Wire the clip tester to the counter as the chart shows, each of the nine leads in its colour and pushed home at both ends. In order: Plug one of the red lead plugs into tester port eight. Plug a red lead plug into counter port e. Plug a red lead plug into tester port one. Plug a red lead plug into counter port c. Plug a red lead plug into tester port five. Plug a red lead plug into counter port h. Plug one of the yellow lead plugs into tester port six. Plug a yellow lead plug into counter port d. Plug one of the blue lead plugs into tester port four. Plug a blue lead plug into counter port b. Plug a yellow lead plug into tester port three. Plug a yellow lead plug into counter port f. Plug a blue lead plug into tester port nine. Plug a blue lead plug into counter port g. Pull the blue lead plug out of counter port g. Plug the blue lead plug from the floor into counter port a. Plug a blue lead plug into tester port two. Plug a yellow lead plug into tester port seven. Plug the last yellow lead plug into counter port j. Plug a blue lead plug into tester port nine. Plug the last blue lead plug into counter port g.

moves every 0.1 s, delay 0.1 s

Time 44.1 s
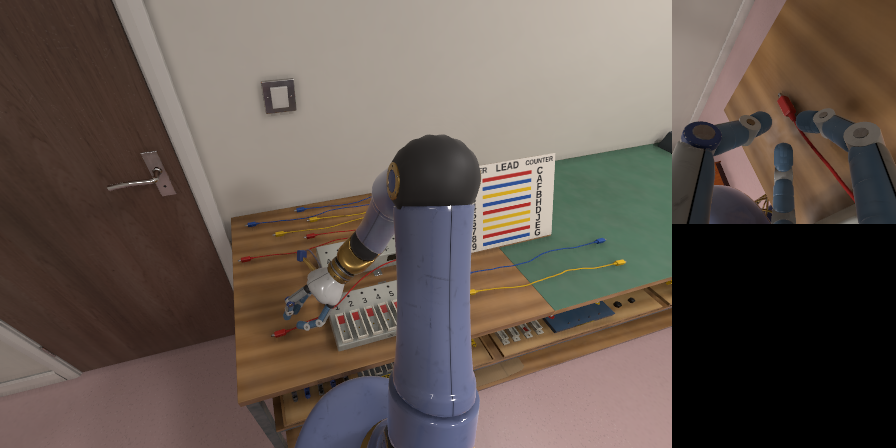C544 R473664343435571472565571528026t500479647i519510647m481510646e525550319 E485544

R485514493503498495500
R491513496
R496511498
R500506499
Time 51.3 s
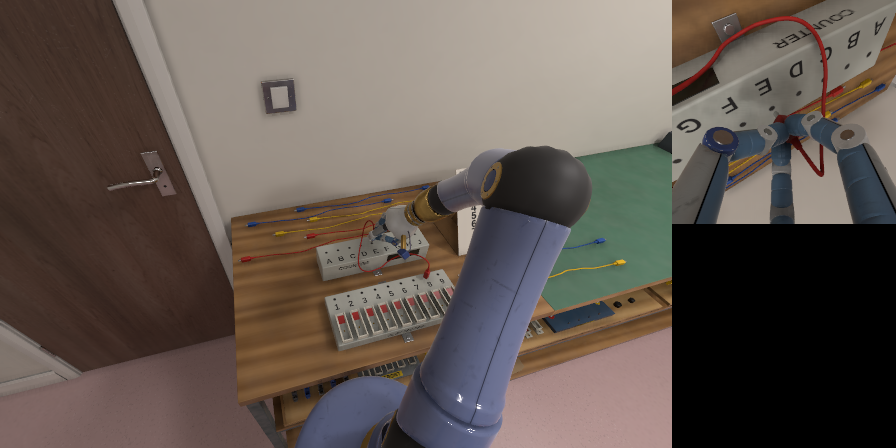C544 R527653399450580533431440540002t500496642i511503645m489503644e551551315 E485544

R499505502
R500505501
R499505501i468493476m530490478
Rt500506497
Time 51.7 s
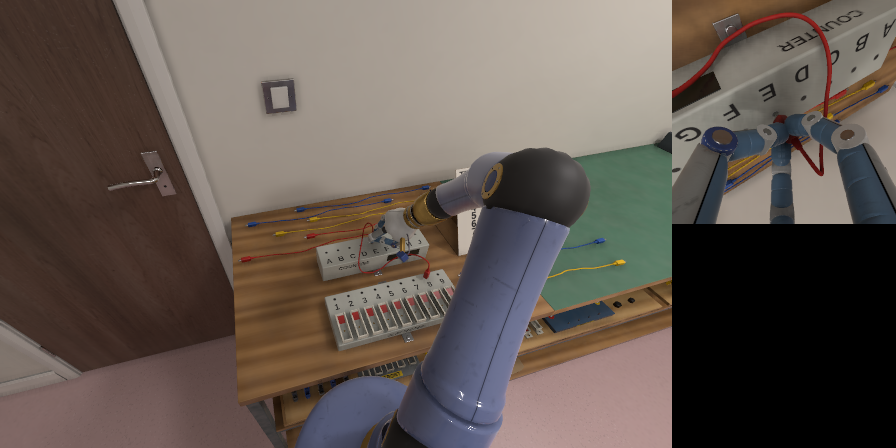C544 R527656400450580534431440540002t500496642i511503645m489503644e553552316 E485544

Rm530491478
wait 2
R499505501
R499507501
R499509501
R499509501t500504498i467492476m530491479
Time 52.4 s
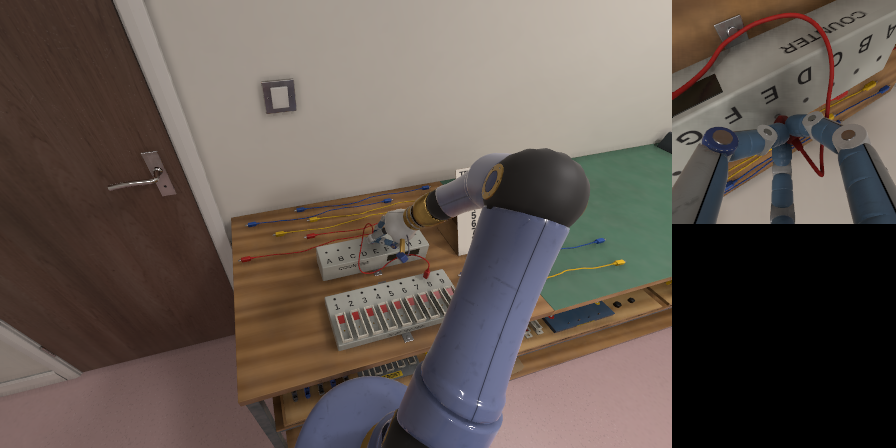C544 R527657400450580534431440540002t500497642i511504645m489504644e553553317 E485544

R499507501
hold
hold
R498504501t500502499i483494490m516494491
R498502501t500499500i499500500m501500500
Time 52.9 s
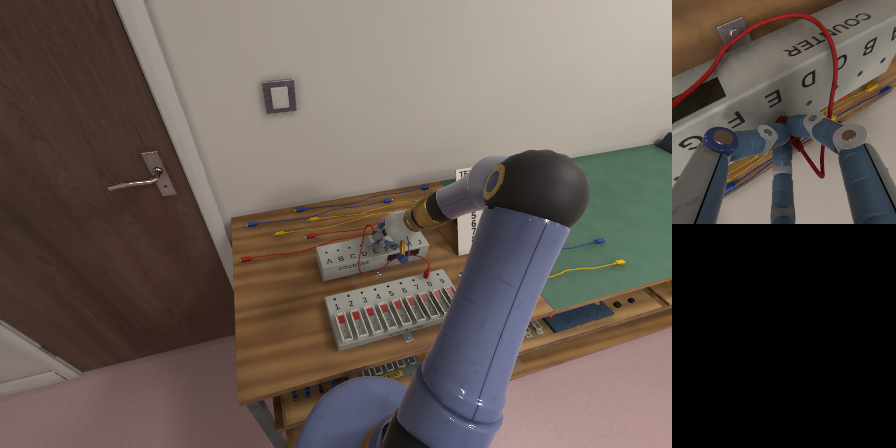C544 R527658400450580534431440539002t500497641i511504645m489505644e554553318 E485544

R498501501i500501500m499500500
R498501501t500498500i501501500m499501500
Rt500498500m499501500
R499499501t500497501i501502500m499502500
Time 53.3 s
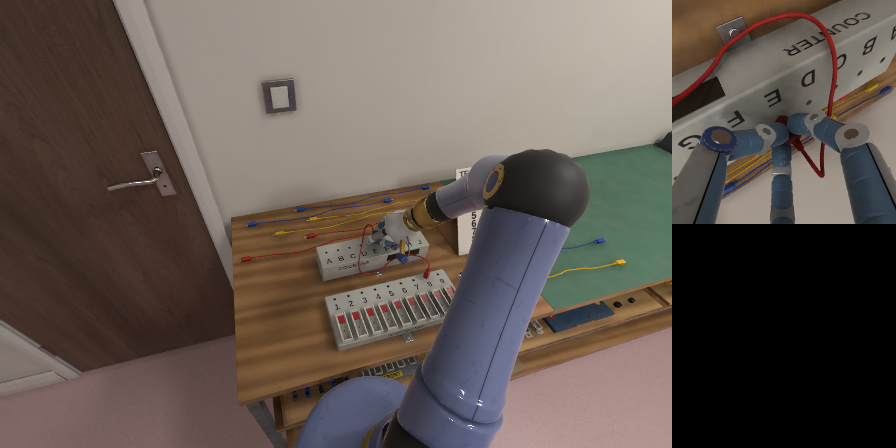C544 R527657400450580534431440540006t500496641i514505645m487505645e553553317 E485544

R499497500t500488503i505505500m495505500
R501495499t500484505i506506501m494505501
R504492498t500486504i504505501m496503501
R506489497t500494502i501502501m499501501
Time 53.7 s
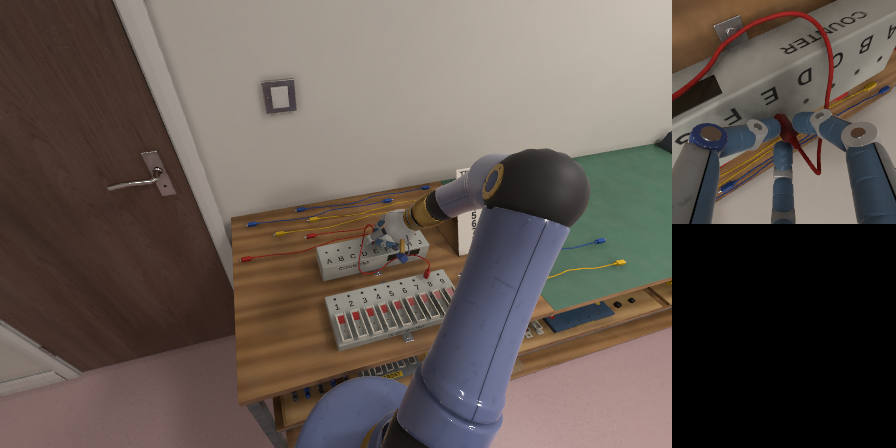C544 R527656399450580534431440540020t500485644i517509646m483509645e553552316 E485544

R504493497t500499501
R501498498
hold
Rm500501500
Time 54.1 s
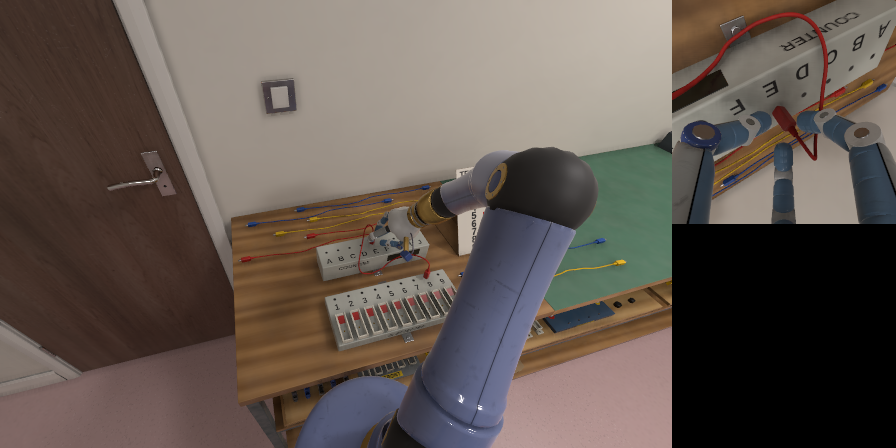C544 R529653398450580534431440540026t500479647i519511647m482510646e553551314 E485544

R501498500
R506486496
R511471492499501500500
R510457490496504502500
R504450493492507505500
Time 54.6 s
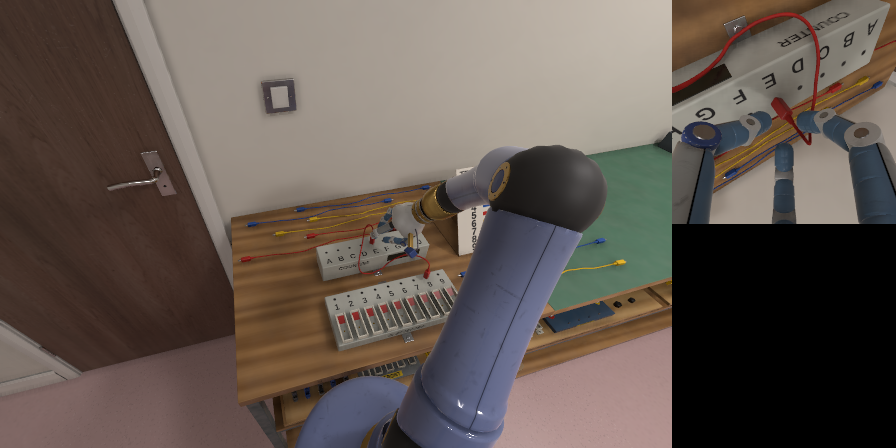C544 R531647397451580534431440540026t500479647i519511647m482511646e551548310 E485544

R496450497488511507500
R488453500486513508500
R479461502485514508500
R472469504484515508500
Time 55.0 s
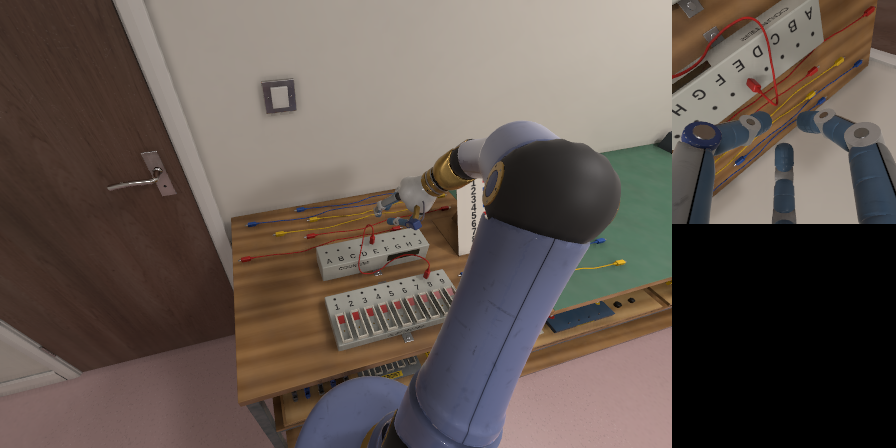C544 R530626394448580529444442560026t500479647i519511646m482511646e544543303 E485544

R467479504483516508500
R464486504482517508500
R462492504482517508500
R463497504482517508500
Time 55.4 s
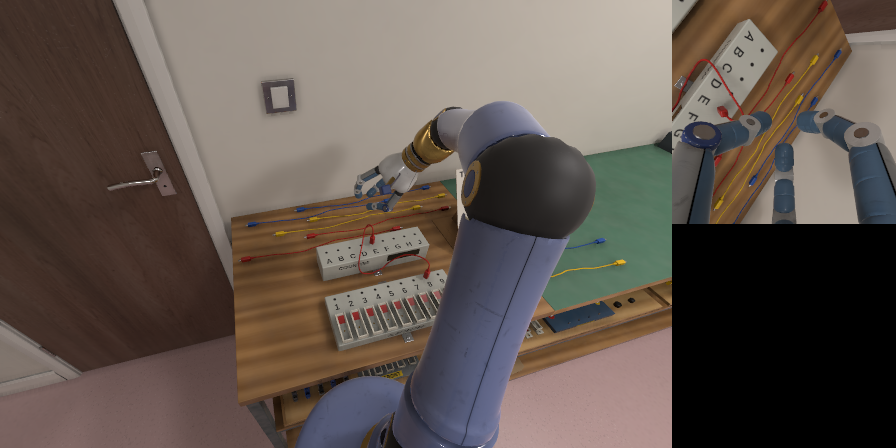C544 R516615396445581521468456584026t500479647i519511646m482511646e539542304 E485544

R464501504481517507500
R465504504481518506500
R466508504481518506500
R467510503481518506500
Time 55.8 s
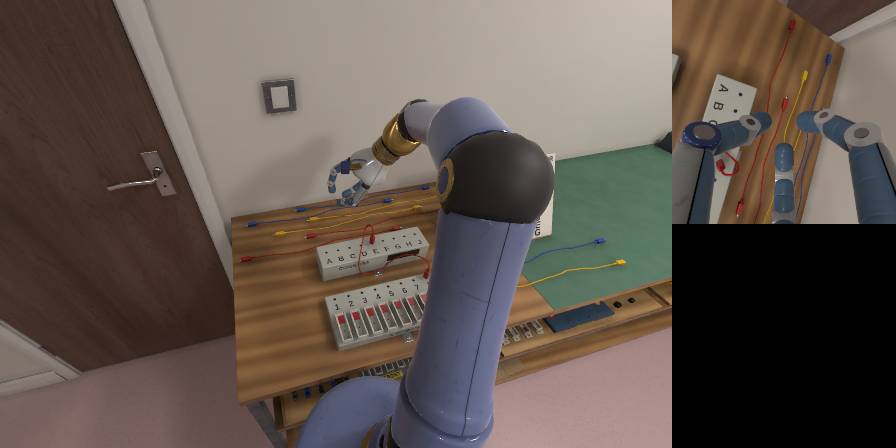C544 R500615397442580512495481598026t500479647i519511646m482511646e535544310 E485544

R469513503481517505500
R470515503481517504500
R470517503480517504500
R471519503480517503500
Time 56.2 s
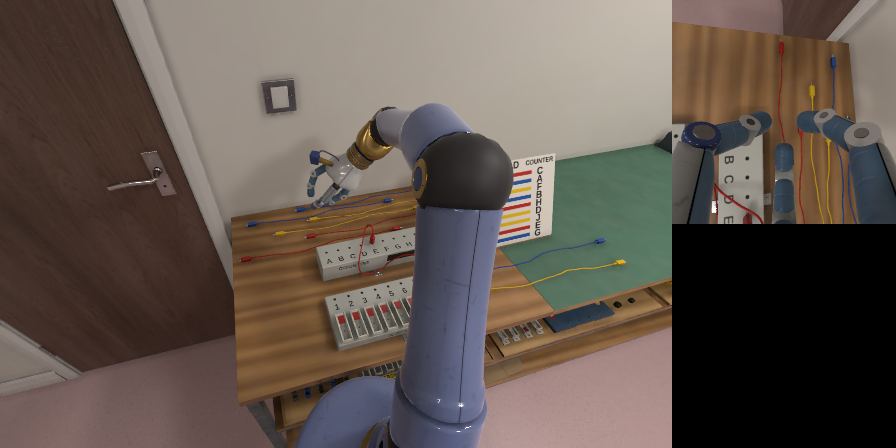C544 R486621398438579504521512597026t500479647i519511646m482511646e531549317 E485544

R472522503480517503500
R473523503480517503500
R473524503480516502500
R472526503480516501500
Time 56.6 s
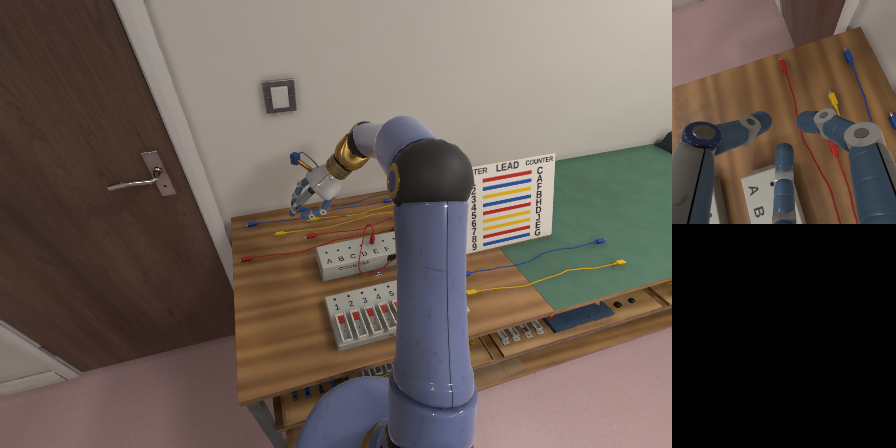C544 R473630399435576495543542580026t500479647i519511646m482511646e527555326 E485544

R471527503481516501500
R470529503481516500500
R468530503481515500500
R467532503481514500500
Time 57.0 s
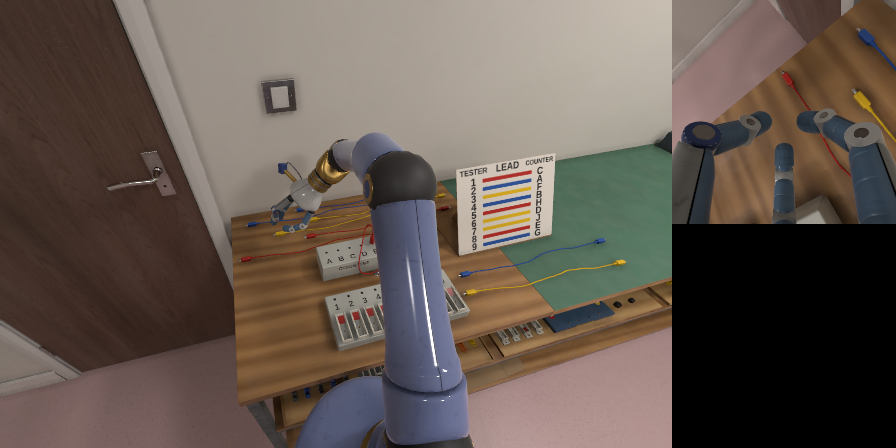C544 R460643400433573488559563551026t500479647i519511646m482511646e520565335 E485544

R468533502484512500500
R471533501488510499500
R477529499492506500500
R484524498496503500500
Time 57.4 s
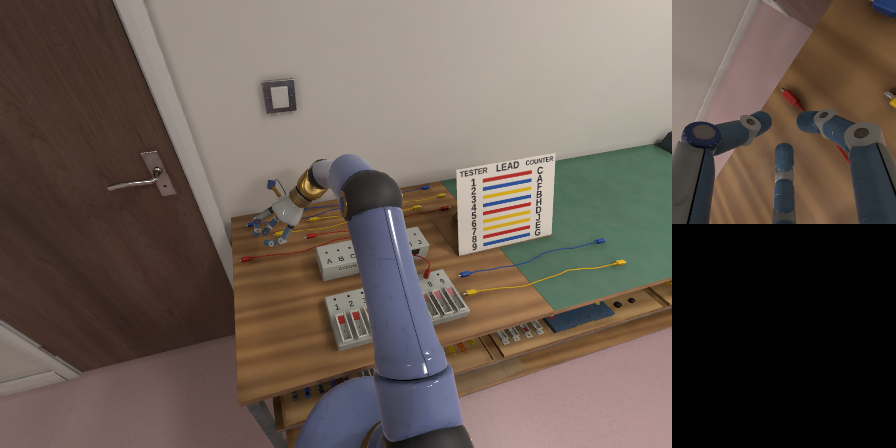C544 R446657401431570482566571522026t500479647i519511646m482511646e512577342 E485544

R492513499
hold
R500500500
hold
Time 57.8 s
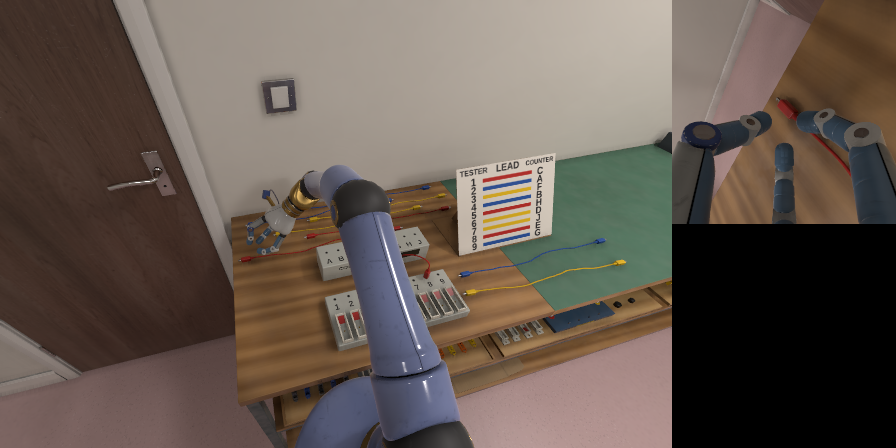C544 R441664400431569481567572518026t500479647i519511646m482511646e510582344 E485544

R499501499
R491506495
R484512492
R483517493
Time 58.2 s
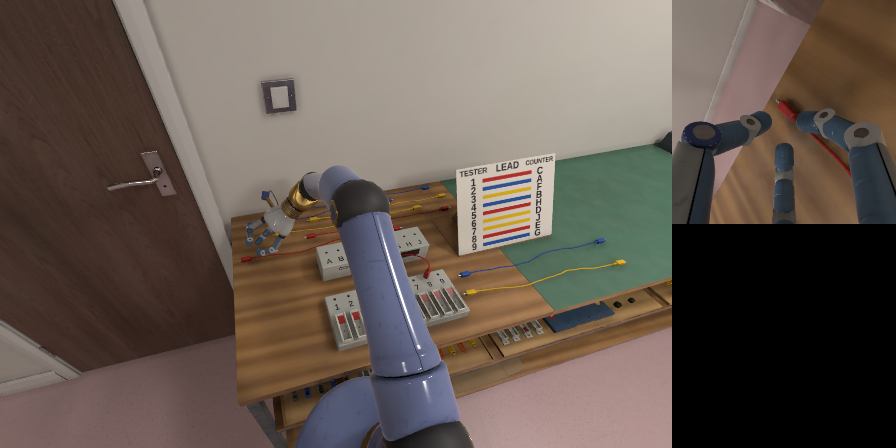C544 R439665400431569481567572518026t500479647i519511646m482511646e509582344 E485544

R486517495
R491514497
R495511498
R498506499
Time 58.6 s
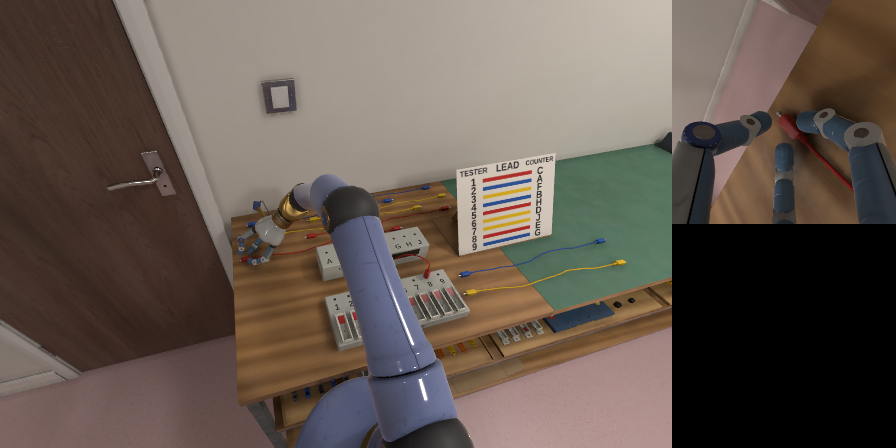C544 R434672397431569481567572518026t500479647i519511646m482511646e506586345 E485544

hold
hold
R500500500500499500500t500503500i498499500m501499501
Rt500505500i496498500m503498501
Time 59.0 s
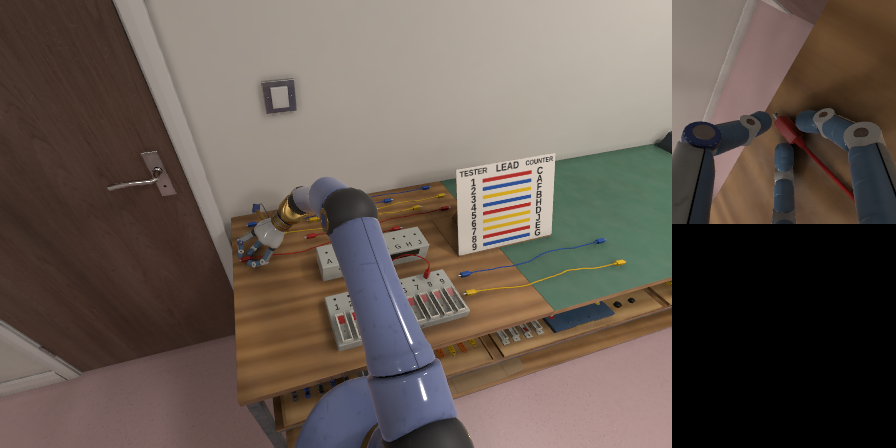C544 R433674397431569481567572518026t500479647i518510646m482510646e505587345 E485544

Rt500505500i496498500m504498500
Rt500505500i496498500m505498500
Rt500505500i496498500m505497500
Rt500505500i496498500m504497500
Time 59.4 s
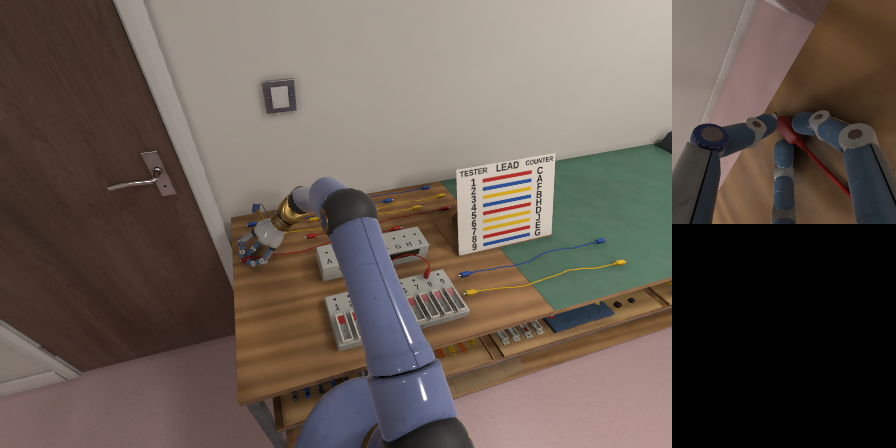C544 R433674397431569480567572519017t500485647i515508646m486508647e505587346 E485544

Rt500501499i499500499m501499499
Rt500505497i492496495m509496495
Rt500512493i483491489m518491489
Rt500518489i475486482m526486481
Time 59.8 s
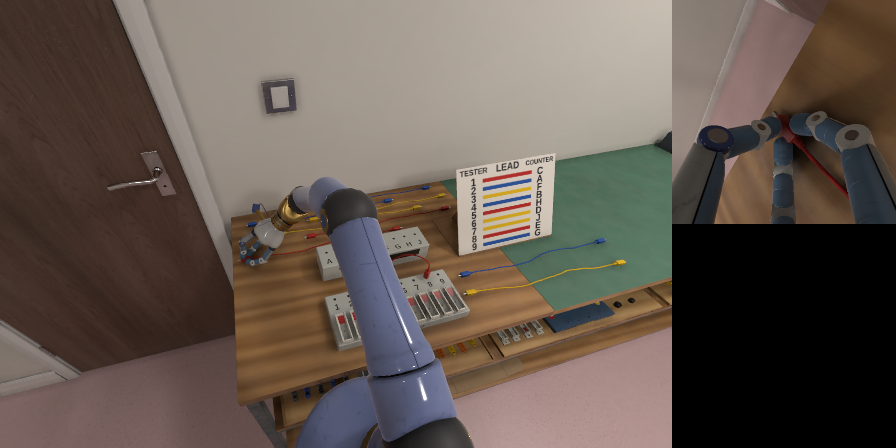C544 R433674397431569480567572519010t500489646i513507646m487506646e505587346 E485544

Rt500517489i472486479m528486478
Rt500514491i472488480
Rm528488479
hold
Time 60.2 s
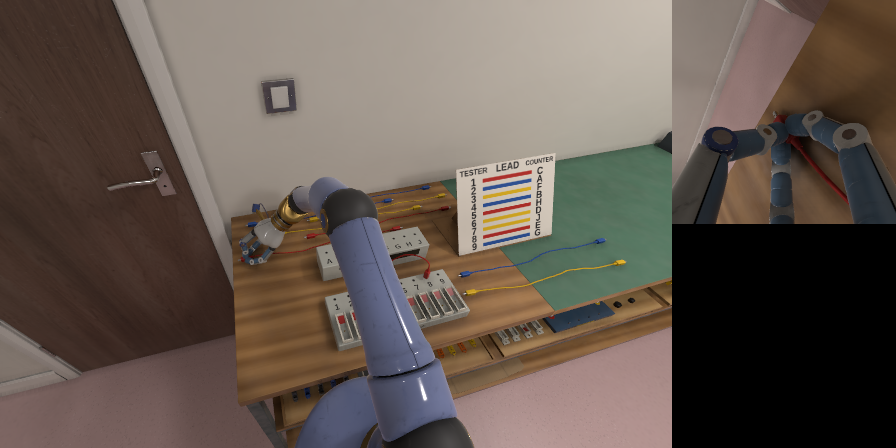C544 R433674397431569480567572519003t500496642i512503645m489503645e505587346 E485544

hold
R500490500m528489479
R502481498
R510474493501500498500t500513492i471489480
R520472488502499495500
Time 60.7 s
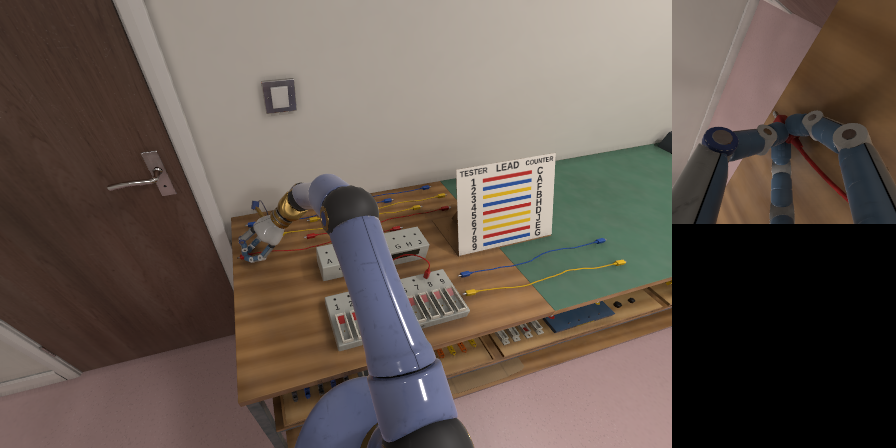C544 R433670397431569480567572519003t500496642i512503645m489503645e506584344 E485544

R531474481504497491500
R539480475506495487500
R542485473508493483500
R541488473509491479500t500512492i471490479m529489479
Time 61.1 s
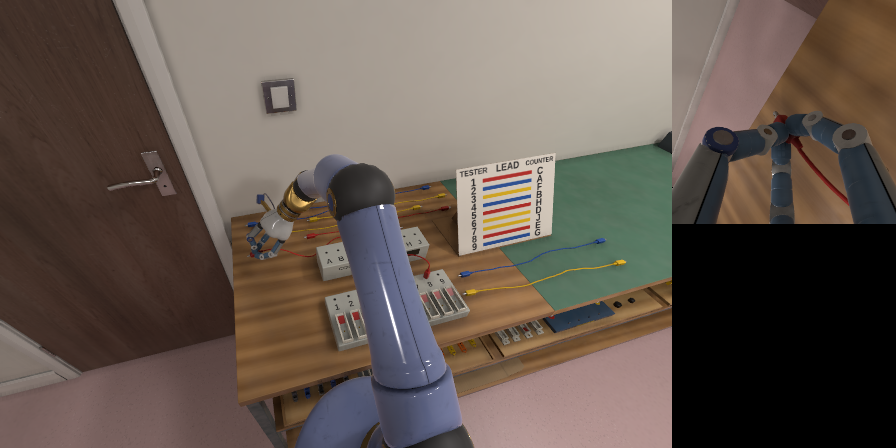C544 R446659389440579483574562525002t500496642i512504645m489503645e509567335 E485544

R537490475510491477500
R534491477511490476500
R531492479512489476500
R529493480513489476500
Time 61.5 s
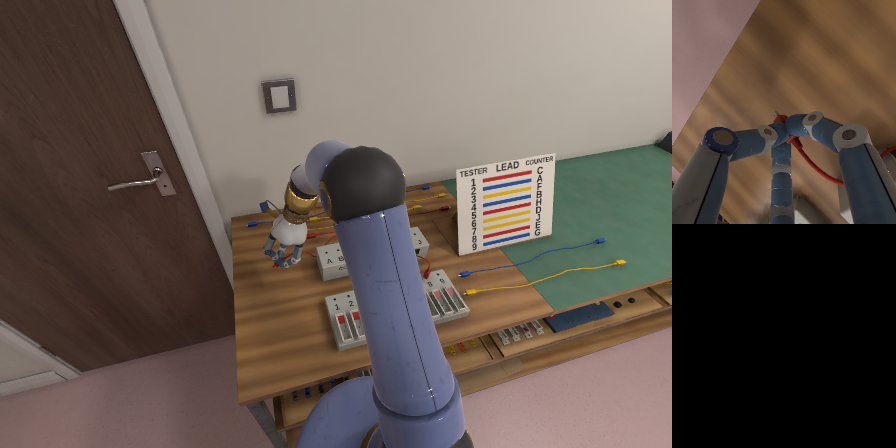C544 R463655378470595492585531543002t500496642i512504645m489503645e506553319 E485544

R527494481513489477500i470490478m530490478
R525494482513489477500
R524495482514489477500
R524496482515488477500
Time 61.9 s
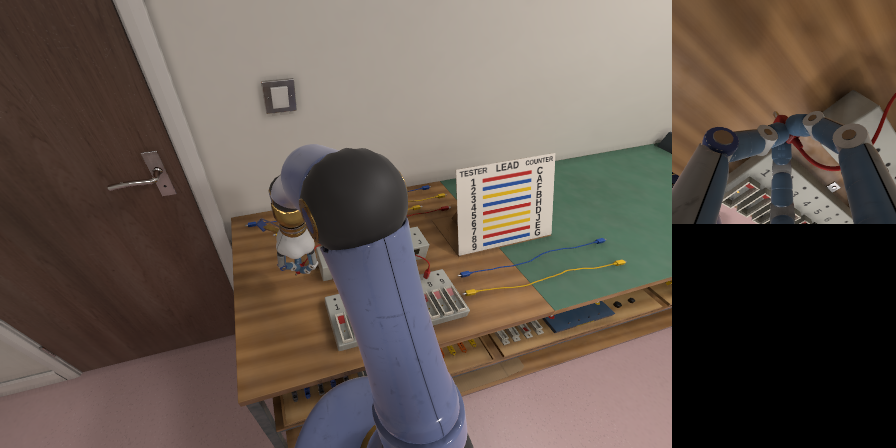C544 R476653370503600509581493559002t500496642i512504645m489504645e503545303 E485544

R524497482515488478500t500510494
R525499481515489479500
R527502480514490482500
R527507481512492486500
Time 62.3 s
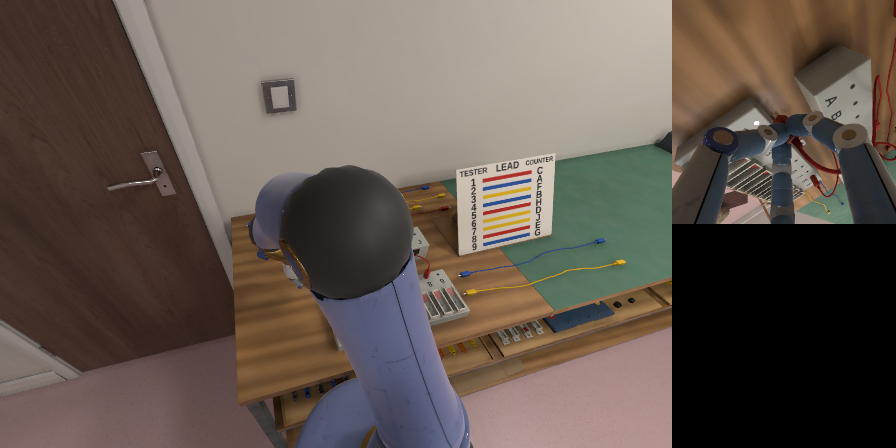C544 R489652363529590533562456565002t500496642i512504645m489504645e501541290 E485544

R519514487507495492500i469490477m530490477
R509518493
R504513497
hold
